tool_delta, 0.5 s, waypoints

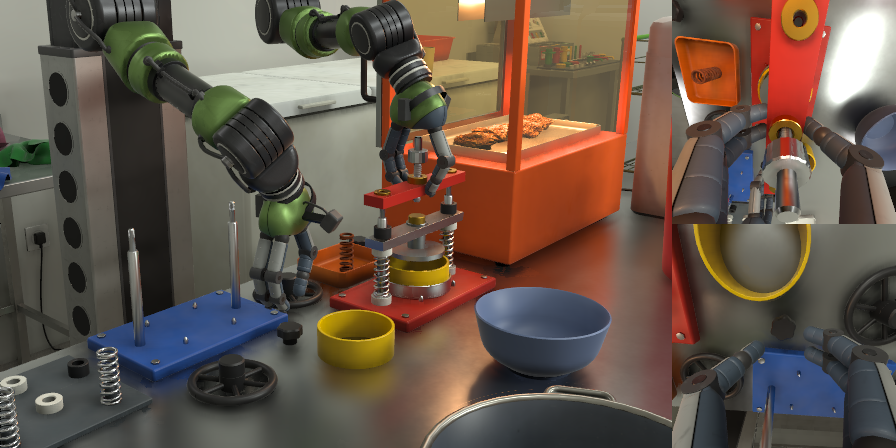R -67 414 1048, -1 100 0, -49 0 -87, 40, tips 0 -29 146, 12 28 147, -12 28 146. L 121 304 1214, 0 100 0, 75 0 -66, 29, tips 0 25 145, 12 -22 146, -12 -22 146. Base. Camera 488, 0 29 96, 100 0 0

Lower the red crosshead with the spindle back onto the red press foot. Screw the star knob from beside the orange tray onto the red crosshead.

R500500500500500500499t500500500i500499500m500499500 L499500520501499500485t500481492i500514495m500514495 B500500500
